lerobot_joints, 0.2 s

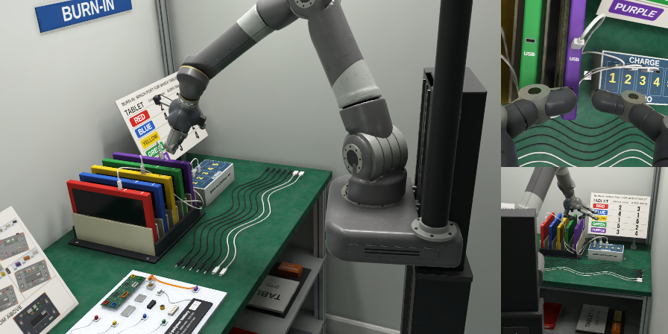R joints 52 27 34 104 -49 36 96, 647 -294 256, 39 -26 -88, -19 -96 21, 13, tips 0 -19 158, 30 119 162, 0 17 160, -30 123 158. Torso joints 783. Base. Camera 108 1139 854, 19 -89 -41, -98 -18 -6
{"j1.pos": 51.5, "j2.pos": 27.2, "j3.pos": 33.7, "j4.pos": 103.6, "j5.pos": -49.4, "j6.pos": 35.5, "j7.pos": 95.7, "grip.pos": 9, "thumb_x.pos": 0.0, "thumb_y.pos": -19.5, "thumb_z.pos": 157.6, "index_x.pos": 30.3, "index_y.pos": 119.2, "index_z.pos": 161.8, "middle_x.pos": 0.0, "middle_y.pos": 17.0, "middle_z.pos": 160.3, "ring_x.pos": -30.3, "ring_y.pos": 123.3, "ring_z.pos": 157.9, "t1.pos": 783.3, "forward.pos": 0.0, "left.pos": 0.0, "turn_left.pos": 0.0}

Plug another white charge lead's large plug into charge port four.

{"j1.pos": 46.7, "j2.pos": 23.6, "j3.pos": 30.2, "j4.pos": 105.6, "j5.pos": -59.2, "j6.pos": 44.7, "j7.pos": 93.1, "grip.pos": 9, "thumb_x.pos": 0.0, "thumb_y.pos": -19.6, "thumb_z.pos": 157.7, "index_x.pos": 30.3, "index_y.pos": 124.2, "index_z.pos": 157.8, "middle_x.pos": 0.0, "middle_y.pos": 17.1, "middle_z.pos": 160.3, "ring_x.pos": -30.3, "ring_y.pos": 123.7, "ring_z.pos": 157.6, "t1.pos": 785.0, "forward.pos": 0.1, "left.pos": 0.0, "turn_left.pos": 0.0}
